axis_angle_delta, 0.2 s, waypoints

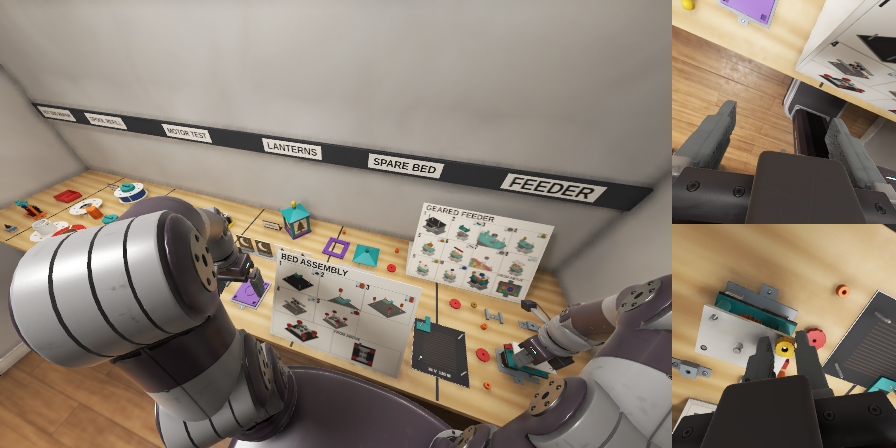R 355 -406 901, 0 0 -100, -56 83 0, 25. L 236 348 1072, 1 1 -100, 21 -98 -1, 94. Base. Camera 20 24 1586, 69 22 -69, 30 -95 0

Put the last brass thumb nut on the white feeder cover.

right position: -0.1 0.0 1.3; rotation: -0.75 -0.60 -0.27 0.2
left position: 0.0 0.0 0.0; rotation: -0.12 -0.04 -0.99 0.5
base: 0.0 0.0 0.0
